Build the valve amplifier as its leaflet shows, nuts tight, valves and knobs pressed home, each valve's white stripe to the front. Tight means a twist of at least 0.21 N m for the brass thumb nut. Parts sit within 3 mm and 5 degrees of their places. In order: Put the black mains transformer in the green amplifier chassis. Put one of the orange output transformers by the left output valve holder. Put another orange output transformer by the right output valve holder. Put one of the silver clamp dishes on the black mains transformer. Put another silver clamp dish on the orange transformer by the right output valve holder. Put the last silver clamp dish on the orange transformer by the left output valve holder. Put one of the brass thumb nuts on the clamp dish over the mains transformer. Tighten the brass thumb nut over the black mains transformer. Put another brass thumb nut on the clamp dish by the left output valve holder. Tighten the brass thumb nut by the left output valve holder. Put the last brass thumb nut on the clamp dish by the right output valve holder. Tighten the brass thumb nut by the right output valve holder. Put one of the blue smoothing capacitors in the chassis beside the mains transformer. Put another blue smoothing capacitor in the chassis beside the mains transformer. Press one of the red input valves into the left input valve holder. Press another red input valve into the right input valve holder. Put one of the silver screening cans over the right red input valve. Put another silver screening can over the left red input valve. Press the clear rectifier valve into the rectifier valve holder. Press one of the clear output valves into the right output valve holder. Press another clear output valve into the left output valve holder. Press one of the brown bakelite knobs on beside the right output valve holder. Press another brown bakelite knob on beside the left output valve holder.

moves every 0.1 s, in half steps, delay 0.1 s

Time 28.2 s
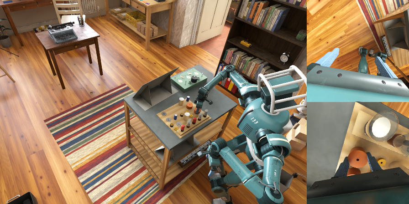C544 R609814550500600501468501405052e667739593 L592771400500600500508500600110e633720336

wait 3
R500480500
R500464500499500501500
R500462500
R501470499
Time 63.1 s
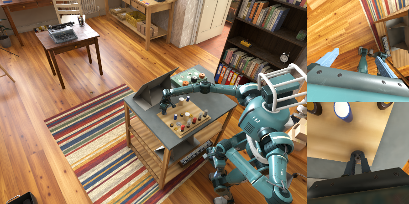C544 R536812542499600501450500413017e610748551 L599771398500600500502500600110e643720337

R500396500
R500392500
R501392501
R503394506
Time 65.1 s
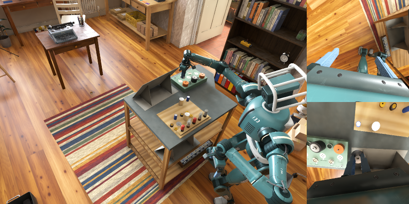C544 R579765608499600500444500417017e650729592 L599771398500600500502499600110e643720337

R552518588501502499500
R545544576501502499500
R535570559500502500500
R522586536500502500500
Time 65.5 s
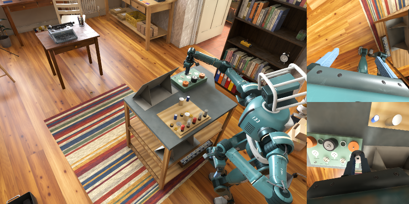C544 R589774624500600500443500418017e657731595 L599771398500600500502500600110e643720337

R509588517
R500570503
R500546500
R500522500
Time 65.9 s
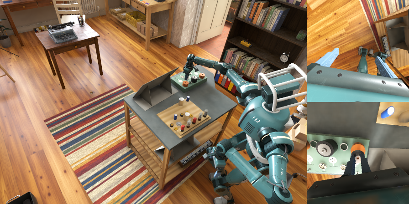C544 R590790626500600500443500418017e659735595 L599771398500600500502500600110e643720337

hold
hold
hold
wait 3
R500510497
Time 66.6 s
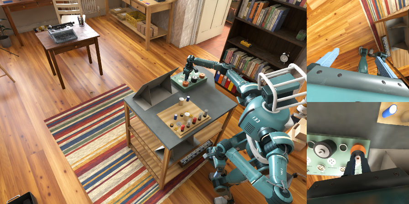C544 R590790627500600500443500418017e659735595 L599771398500600500502500600110e643720337

R500518497
R501520499501500499500
R500518500
R499516499
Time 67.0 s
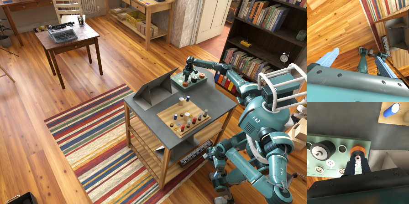C544 R591794626501600501443501418017e659736595 L599771398500600500502500600110e643720337

R500516500
R500516500
R500514500
R500508500
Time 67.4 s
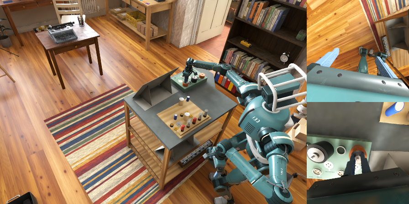C544 R590798626501600501443501418017e658737595 L599771398500600500502500600110e643720337

hold
hold
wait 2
R500502500500500500510
R500502500500500500508
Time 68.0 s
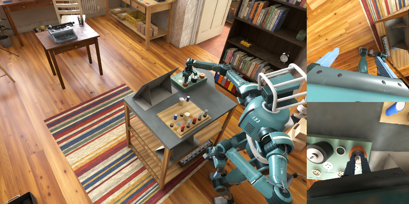C544 R590798626501600501443501418018e658737595 L599771398500600500502500600110e643720337

hold
hold
hold
hold
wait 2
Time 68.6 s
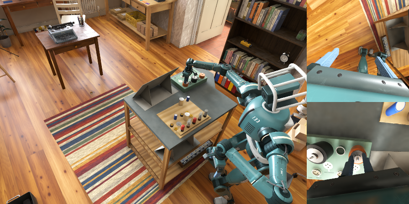C544 R590798626501600501443501418025e658737595 L599771398500600500502500600110e643720337

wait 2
R500468500
R500434500
R499406499
R498396493
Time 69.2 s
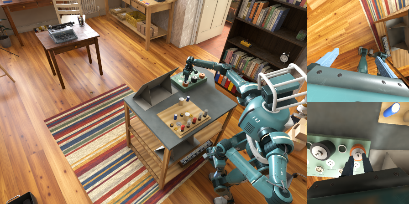C544 R590789626501600501443501418025e659734595 L599771398500600500502500600110e643720337

R494398473e497472500 Le500502500
R492410449500500500505
R486438423
R481466405
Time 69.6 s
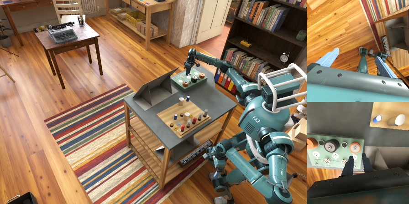C544 R589770620500600501443501418029e658730595 L599771398500600500502500600110e643721337

R478486396
R478496391
R479502389
R479502392
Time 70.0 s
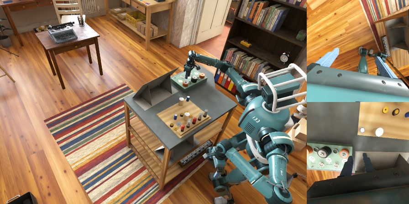C544 R584765599500600501443501418030e657730594 L599771398500600500502500600110e643721337

R478502391
R478500391e458490481
R479500392
R478500393
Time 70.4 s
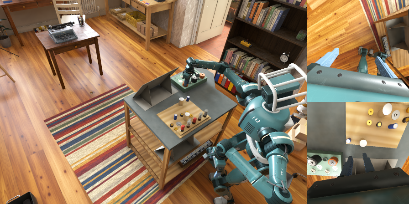C544 R578765572500600501442501418030e647729591 L599771398500600500502500600110e643721337

R478502391
R478500391
R479500392
R479502392
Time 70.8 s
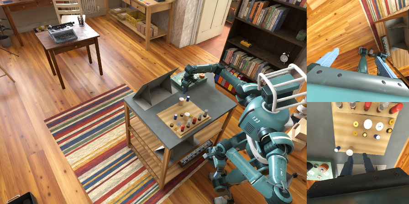C544 R573765548500600501442501418030e634728583 L599770398500600500502500600110e643721337

R478504393
R479512395
R481536405
R482562422
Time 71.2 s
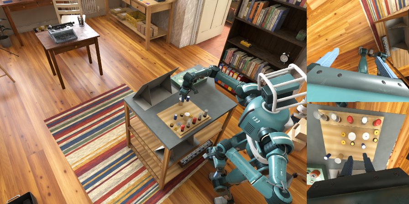C544 R568766528500600501443501418030e624728574 L599771398500600500502500600110e643721338

R489586450
R495602476497500500500
R498610493e501542499
R500610500e504540501
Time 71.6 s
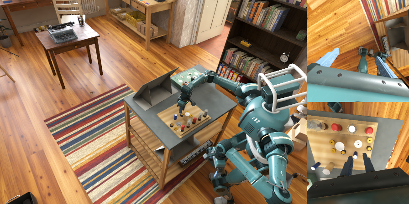C544 R565784516500600501443500418030e619736568 L599771398500600500502500600110e643721337

R500606500
R500598500
R500572500
R501548501
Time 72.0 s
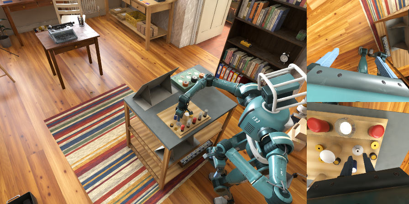C544 R565809516500600500443500418030e619746567 L599771398500600500502500600110e643721337

R500522500
R500508500
hold
hold
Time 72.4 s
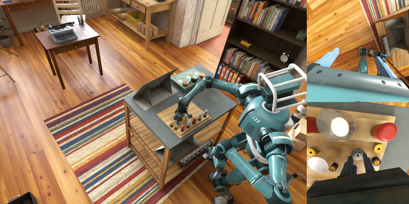C544 R565813516500600500443500418030e620748567 L599771398500600500502500600110e643721337

hold
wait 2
R500512500503500500500
R500526497
R500522497
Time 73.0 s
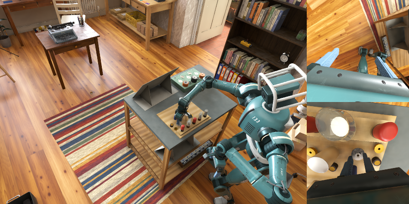C544 R565815516500600501443501418030e619749566 L599771398500600500502500600110e643721337

hold
hold
R500498500500500500482
hold
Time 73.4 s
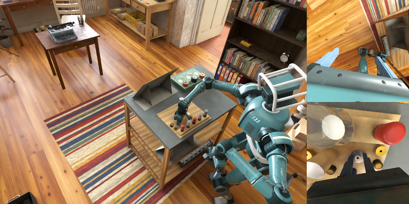C544 R565817516500600501443501418030e619749566 L599771398500600500502500600110e643721337

hold
hold
hold
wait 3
R500468500
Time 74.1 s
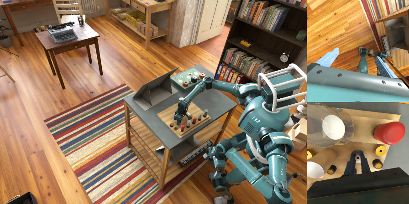C544 R565817516500600501443501418017e619749566 L599771398500600500502500600110e643721337

R501434501
R505410507
R508402515
R517410537500500500500
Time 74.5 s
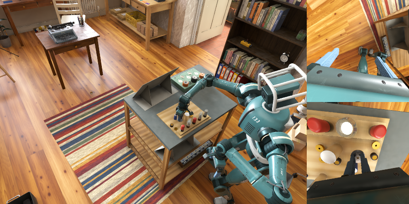C544 R566799517499600501443501418017e620742569 L599771398500600500502500600110e643721337

R529426561
R538454580
R541476591
R544490597
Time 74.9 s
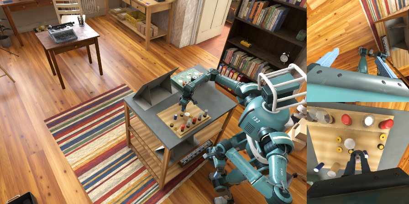C544 R574788533499600501443500418017e632737581 L599771398500600501502499600110e643721337

R544496597e575488554
R544498597e577486549
R544496597
R544496597
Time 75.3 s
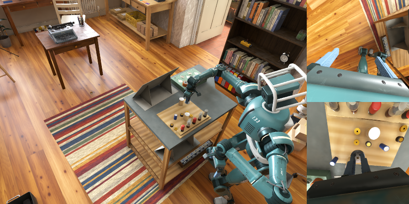C544 R584787554500600501443500418017e650735592 L599771398500600501502499600110e643721337

R544496597
R546498598
R546498598
R544496597
